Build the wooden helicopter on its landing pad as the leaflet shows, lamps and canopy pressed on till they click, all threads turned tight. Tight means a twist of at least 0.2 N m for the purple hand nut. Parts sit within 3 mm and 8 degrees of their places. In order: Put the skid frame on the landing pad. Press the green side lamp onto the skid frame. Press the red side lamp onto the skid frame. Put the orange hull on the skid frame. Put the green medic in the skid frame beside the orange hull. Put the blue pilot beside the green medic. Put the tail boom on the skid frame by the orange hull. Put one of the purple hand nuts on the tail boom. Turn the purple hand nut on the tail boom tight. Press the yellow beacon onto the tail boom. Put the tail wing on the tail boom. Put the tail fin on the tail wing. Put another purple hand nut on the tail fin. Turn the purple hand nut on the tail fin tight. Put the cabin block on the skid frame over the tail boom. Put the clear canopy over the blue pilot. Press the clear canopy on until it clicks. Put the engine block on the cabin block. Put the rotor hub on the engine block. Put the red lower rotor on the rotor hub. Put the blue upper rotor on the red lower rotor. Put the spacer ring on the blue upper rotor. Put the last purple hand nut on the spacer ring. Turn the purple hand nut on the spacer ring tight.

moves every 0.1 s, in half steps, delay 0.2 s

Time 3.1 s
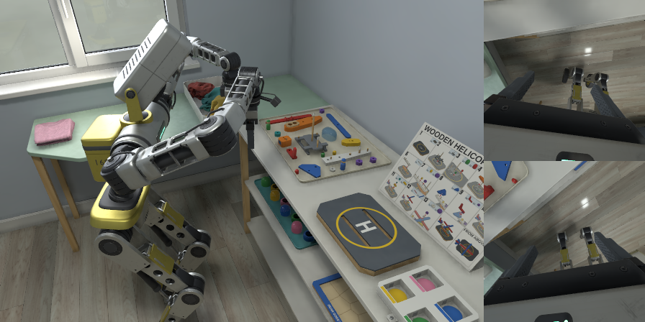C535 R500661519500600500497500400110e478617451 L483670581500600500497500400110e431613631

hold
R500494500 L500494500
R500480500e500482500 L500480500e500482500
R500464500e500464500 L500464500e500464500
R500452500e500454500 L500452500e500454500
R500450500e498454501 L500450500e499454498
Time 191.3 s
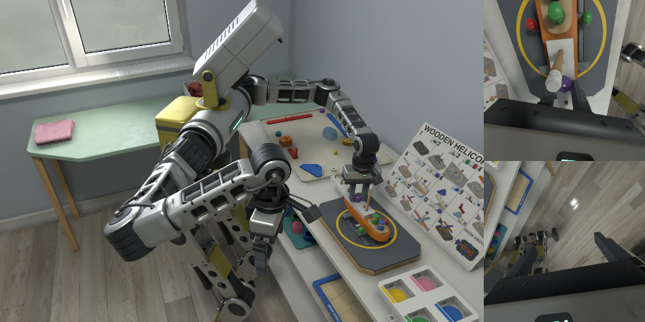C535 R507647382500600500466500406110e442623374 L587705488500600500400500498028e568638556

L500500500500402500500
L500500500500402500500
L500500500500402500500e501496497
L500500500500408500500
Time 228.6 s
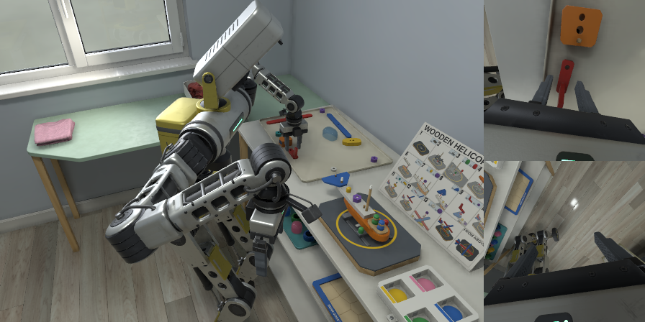C535 R507647382500600500466500406110e443624374 L545722594500600501596500527044e493630626

L500512500
hold
hold
L500500500500500500460
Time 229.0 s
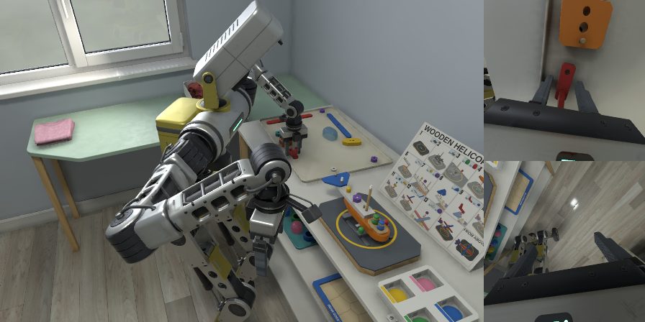C535 R507647382500600500466500406110e443624374 L545727594500600501596500527044e497631626

L500500500500500500460
L500500500500500500471
hold
hold
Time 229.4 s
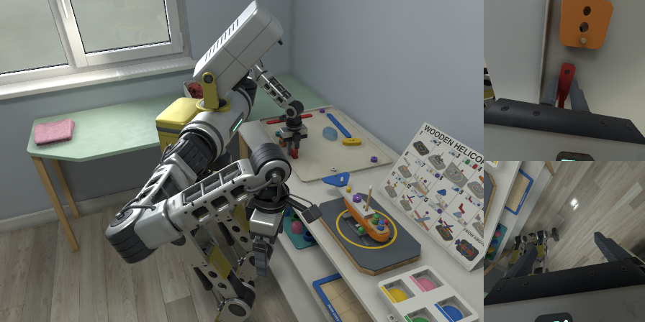C535 R507647382500600500466500406110e443624374 L545727594500600501596500527023e497631626

hold
L509496496500510500500
L521492488500524500500
L534488479500540500500
L546482471500552500500
L550480466498560501500
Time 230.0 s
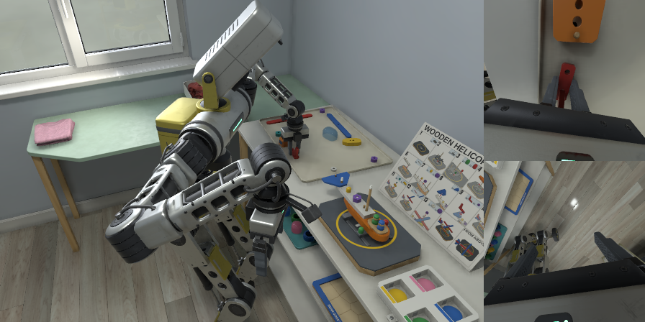C535 R507647382500600500466500406110e443624374 L547726593500600501598500519023e498631626

L553478463500564500500
L551478459500564500500
L549478455500564500500
L547478455500566500500
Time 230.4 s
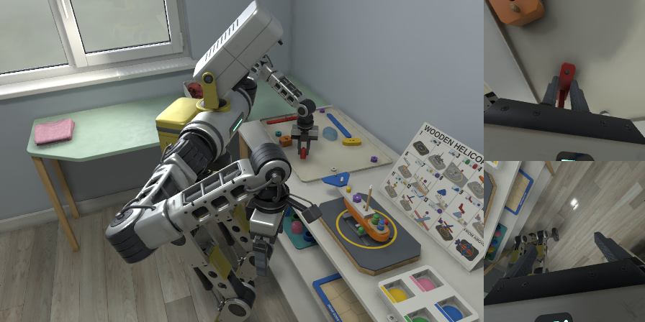C535 R507647382500600500466500406110e443624374 L558722586500600500597500477023e508633625

L543476452499566498500
L539476447499564498500
L532476444500564500500
L527478442500566500500
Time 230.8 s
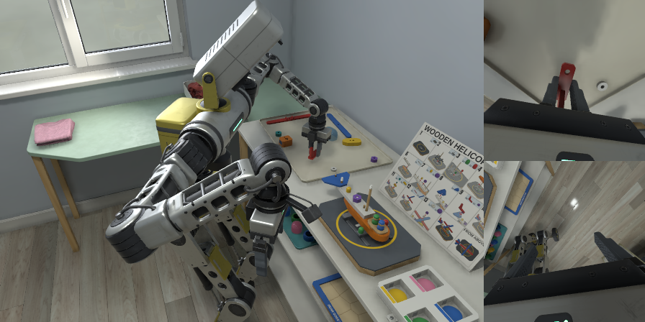C535 R507647382500600500466500406110e443624374 L568718576500600500576500435023e519635622

L521478438500566500500
L515476437500564500500e553498472
L511476437500564500500e551494468
L508476436500564500500
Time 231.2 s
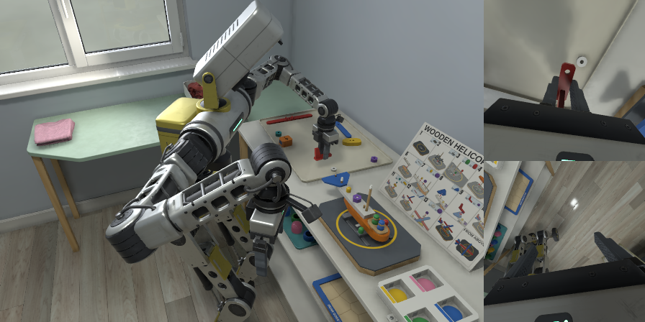C535 R507647382500600500466500406110e443624374 L573713564500600500537500407023e530636617

L504476436501566502500
L499474436498566501500
L498474436498564501500
L498474436500564500500
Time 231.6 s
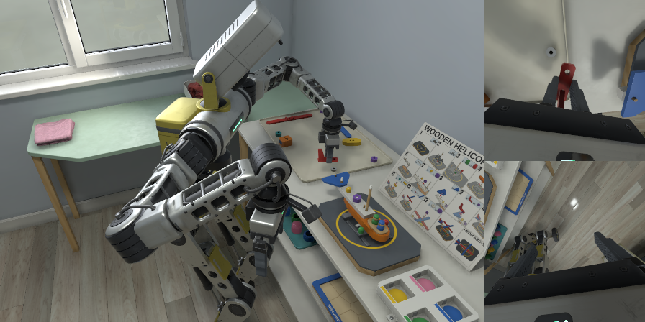C535 R507647382500600500466500406110e443624374 L575707550500600500490500401023e540635610

L500472437500564500500
L500472437500564500500e542486455
L503472438500564500500e539486452
L505472437500564500500e538488450
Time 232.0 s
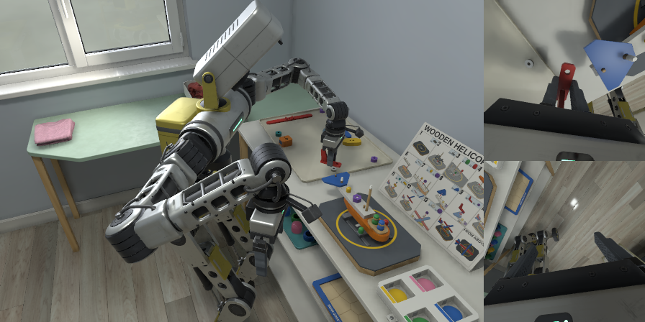C535 R507647382500600500466500406110e443624374 L575702536500600500445500417023e549635602

L506474439500562500500e533486450
L506476445500552500500e529486455
L505484455500538500500
L504500467500520500500
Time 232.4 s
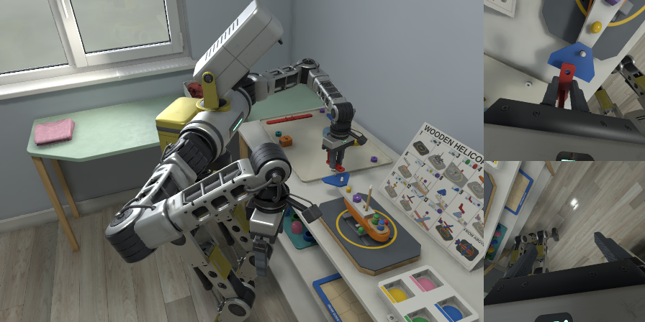C535 R507647382500600500466500406110e443624374 L576696523500600500413500451023e557631591

L502516481
hold
hold
hold
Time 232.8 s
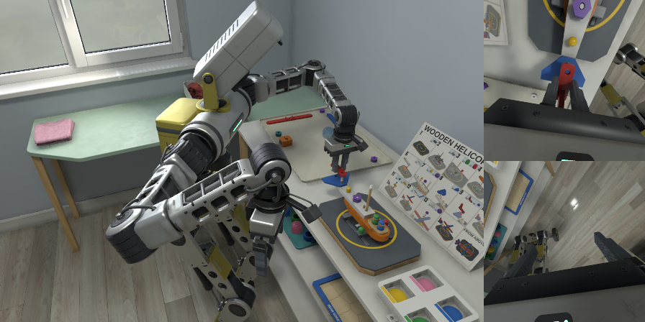C535 R507647382500600500466500406110e443624374 L577695516500600501406500467023e561631585

L500500500
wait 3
L500502500
L500504500500498500500
L502506499
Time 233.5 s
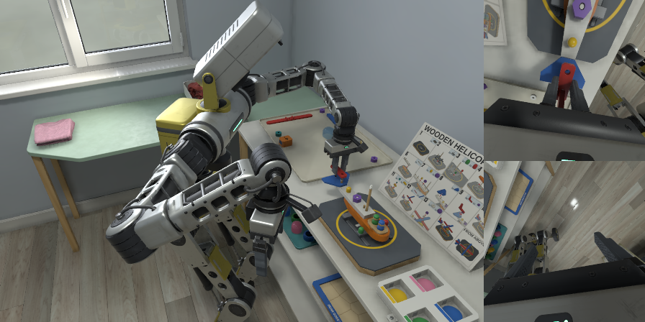C535 R507647382500600500466500406110e443624374 L576696516500600501406500467023e561631585

L502508499
L500510500
L498512501
L498512501
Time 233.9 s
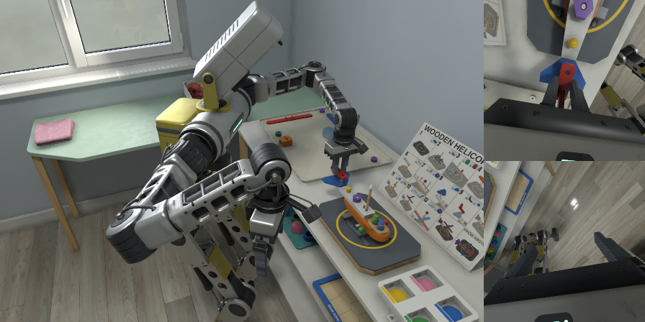C535 R507647382500600500466500406110e443624374 L577697515500600501406500466023e561632584

L500512500
L500512500
L500512500
L500512500
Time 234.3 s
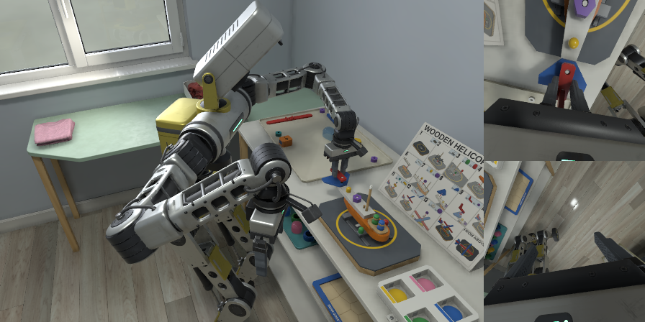C535 R507647382500600500466500406110e443624374 L577700515500600501406500466023e561633584

L500512500
L500508500
L500506500
L500504500
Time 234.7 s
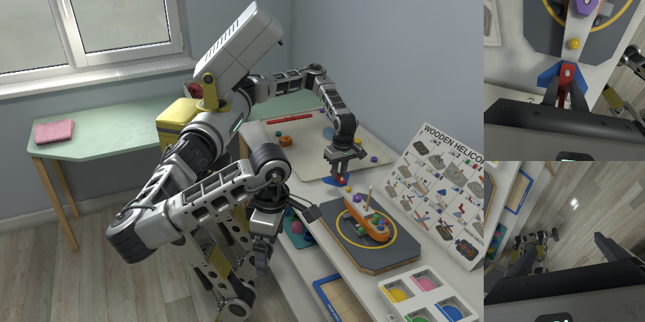C535 R507647382500600500466500406110e443624374 L577702515500600501406500466023e561634584

L500504500
hold
hold
L500502500500500500512
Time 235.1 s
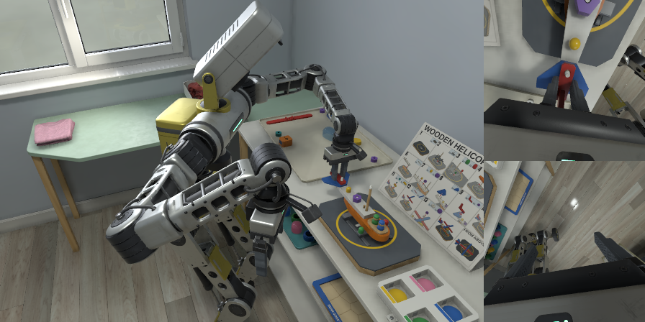C535 R507647382500600500466500406110e443624374 L577703515500600501406500466023e561635584

hold
hold
hold
hold
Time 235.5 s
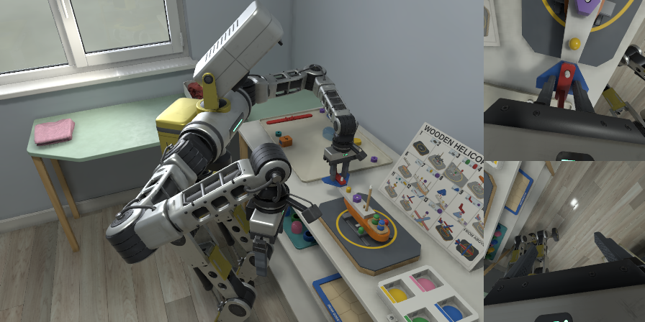C535 R507647382500600500466500406110e443624374 L577703515500600501406500466035e561635584

hold
L500482500
L500462500
L501436502
L504422504500498500511
L520432523500488500500
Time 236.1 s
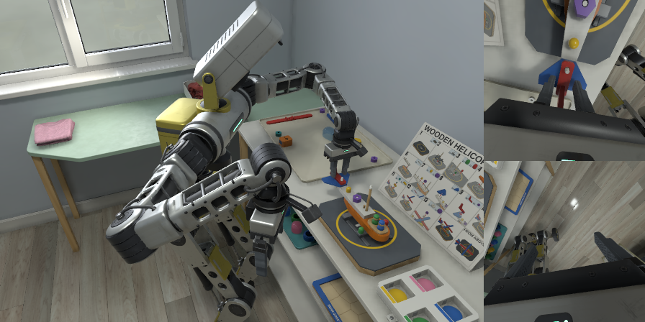C535 R507647382500600500466500406110e443624374 L577698515500600501406500466035e561633584

L540458545500476500500e483478529
L555494562500464500500
L562520572500456500500
L566536575501452502500
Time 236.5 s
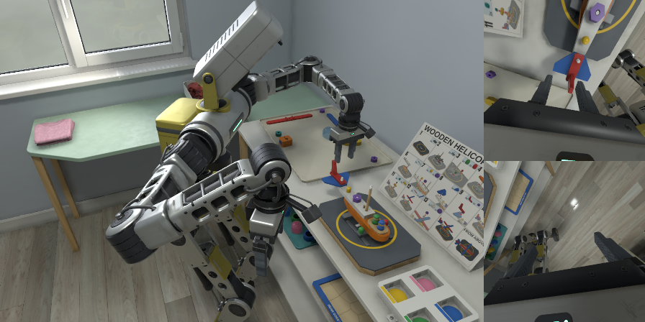C535 R507647382500600500466500406110e443624374 L582686522500600500411500455046e558628588

L568536574500450500500
L566536575500450500500
L566534575502450499500
L566534575501450497500e496508506
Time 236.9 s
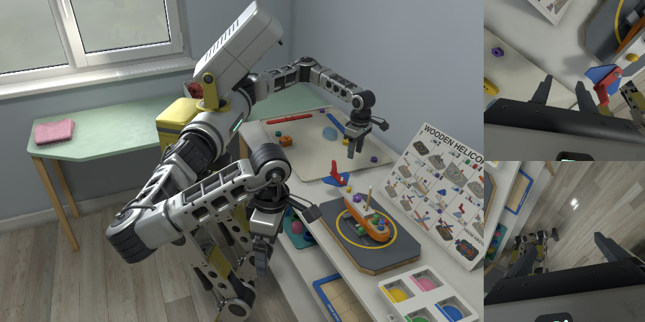C535 R507647382500600500466500406110e443624374 L596693538499600500432499426046e555631595

L566534575501450497500e500508500
L566534575499450498500e507512492
L565536573500452500500e509512487
L564534571500452500500
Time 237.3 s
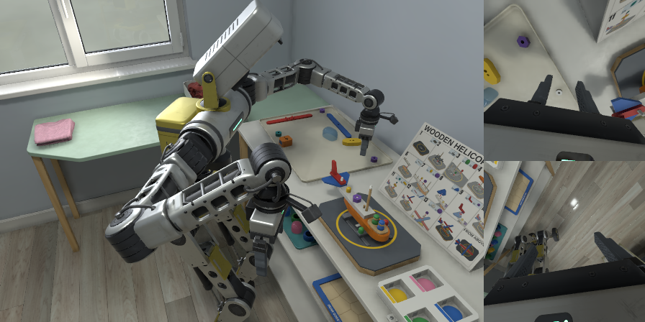C535 R507647382500600500466500406110e443624374 L610700554500600500464500407046e554633596

L563532569501454497500
L554528560501460497500
L544522548502468499500
L532516533500478500500
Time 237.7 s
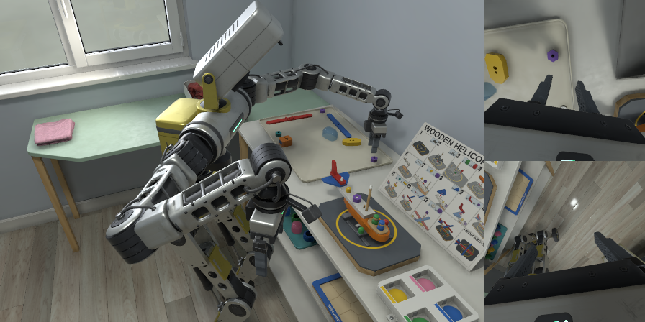C535 R507647382500600500466500406110e443624374 L624707569500600500498500400046e557637592

L520510522500486500500
L510504511501492497500
L504502503
L501500502500500500500
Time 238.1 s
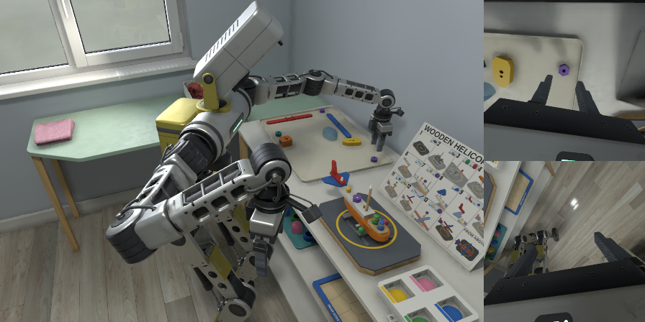C535 R507647382500600500466500406110e443624374 L630710575499600500513500401046e560640585

hold
hold
hold
L498514501500498500493
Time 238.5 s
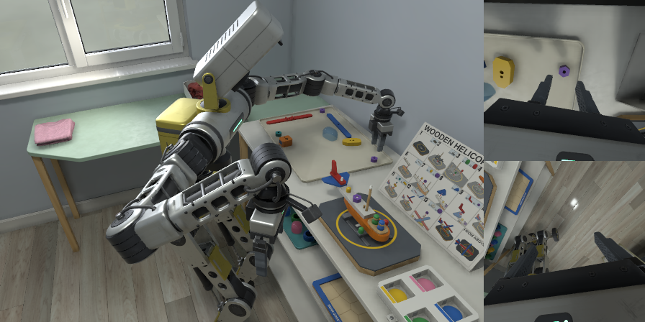C535 R507647382500600500466500406110e443624374 L630710576500600500513500401046e560640585

L498532501
L500548500
L500554500502500499500
L499550498
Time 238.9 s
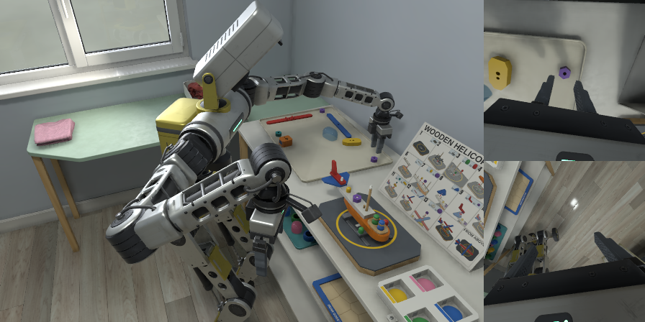C535 R507647382500600500466500406110e443624374 L630715576500600500514500401039e560642584

L500538500
L500528500
L500522500
L500512500
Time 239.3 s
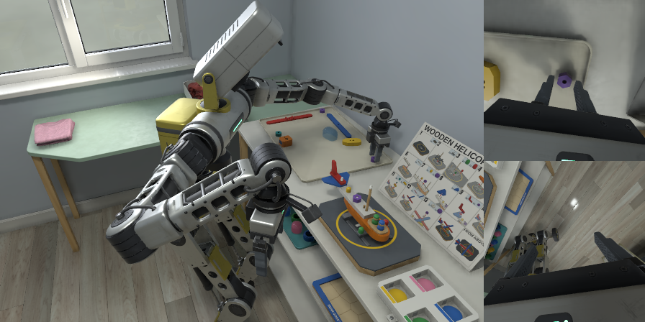C535 R507647382500600500466500406110e443624374 L630724576500600501514501401039e561647581

hold
hold
L500500500500498500461
hold
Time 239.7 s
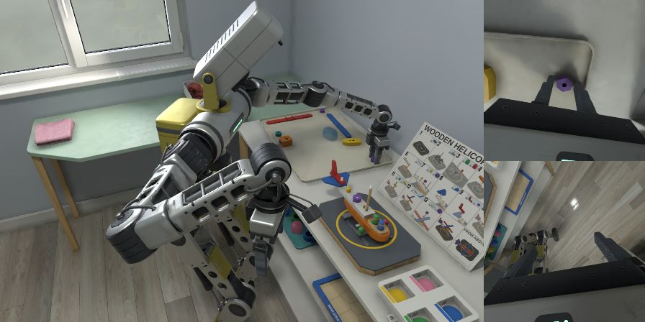C535 R507647382500600500466500406110e443624374 L630727576500600501514501401039e561649579

hold
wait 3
L492488488500496500500
L481474476500492500500e490470534
L469454460500486500500e482458549
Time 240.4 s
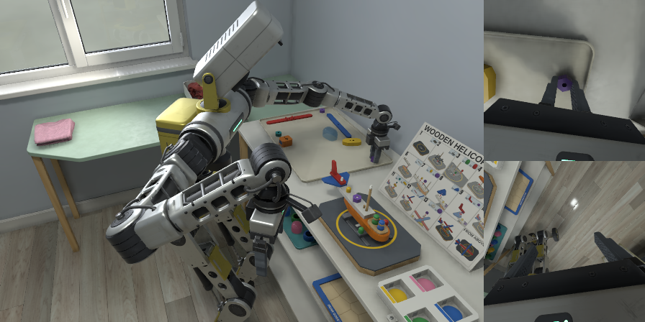C535 R507647382500600500466500406110e443624374 L630727576500600501515501401025e561649579

L457442445498480501500e480454550
L449434438498476501500
L447428433498476501500
L447426433500476500500
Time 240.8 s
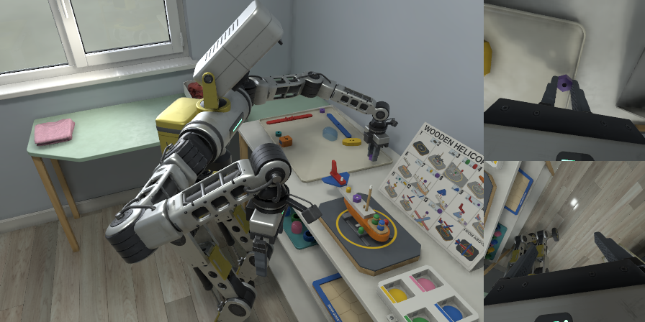C535 R507647382500600500466500406110e443624374 L624718568500600501525501403025e558642588

L448428430501474502500
L447432428499474503500
L444438427498474501500
L440450423498474501500e504478494
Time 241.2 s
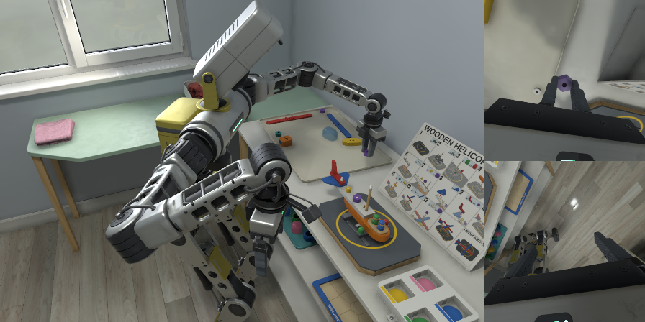C535 R507647382500600500466500406110e443624374 L612703553501600501542500409025e555634594

L435466418500474500500e510478484
L432484413501476502500
L432496411499476503500
L432500413498474501500
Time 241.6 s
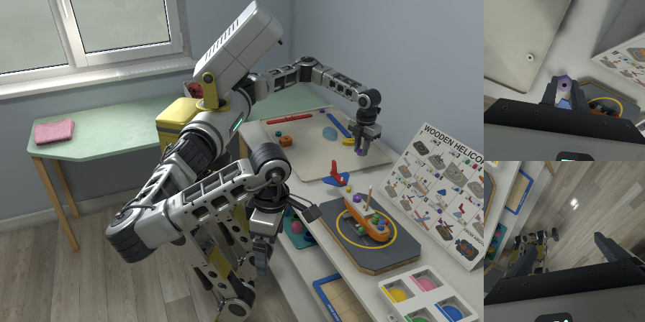C535 R507647382500600500466500406110e443624374 L600692537501600500558500419025e556630593

L436502416498476501500
L444504427500480500500
L456508442500486500500
L471516463
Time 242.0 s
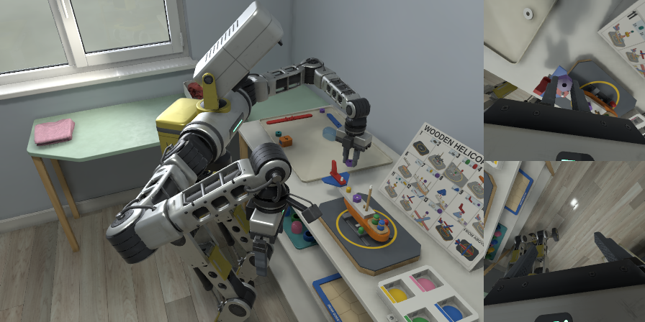C535 R507647382500600500466500406110e443624374 L585692519500600500571500430025e560630585

L487520482498498501500
L496516496
hold
hold
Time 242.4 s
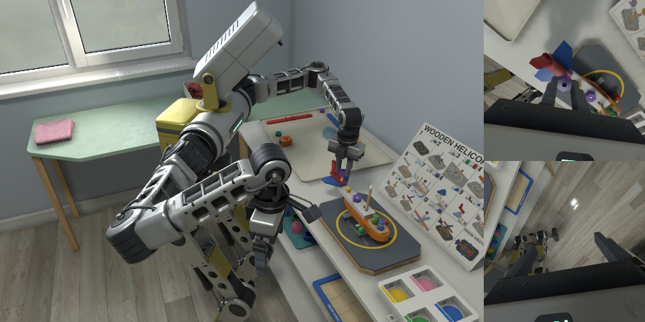C535 R507647382500600500466500406110e443624374 L579695510500600500576500435025e563631579

hold
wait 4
L500502500
L500506500e501494497
L500510500
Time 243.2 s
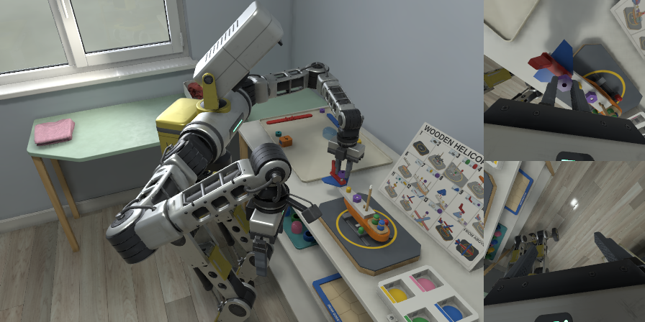C535 R507647382500600500466500406110e443624374 L578695510500600500576500435025e563631579

L502512499
L500514500
L500510500
L500508500
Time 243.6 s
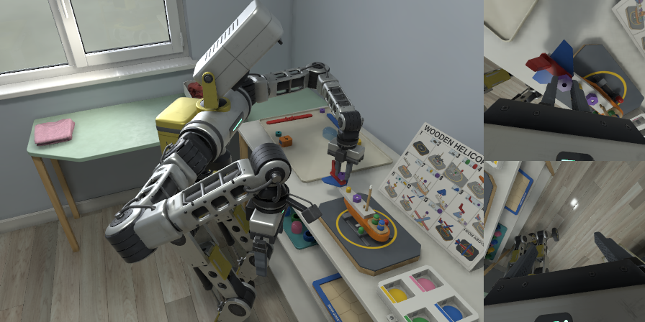C535 R507647382500600500466500406110e443624374 L579698510500600500576500435025e563631579

L500500500
L500498500
hold
hold
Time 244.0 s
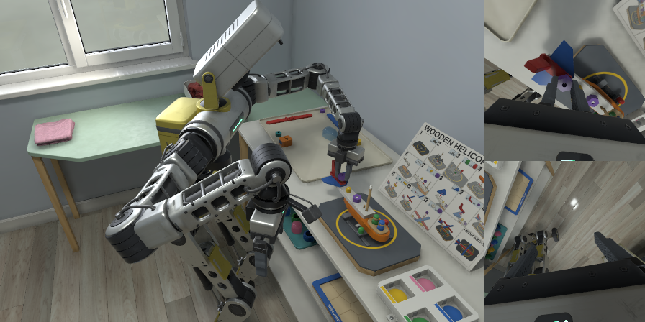C535 R507647382500600500466500406110e443624374 L579698510500600500576500435025e563632579

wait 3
L499500498
L498500496
L500500496
L503500496
L504500500
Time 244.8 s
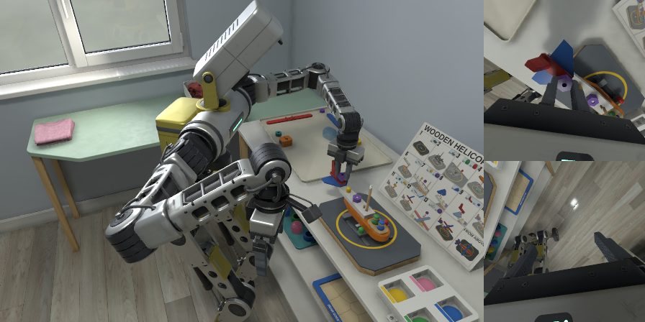C535 R507647382500600500466500406110e443624374 L578698510500600500576500435025e563631579

L504500503
hold
L499502503
L497502504
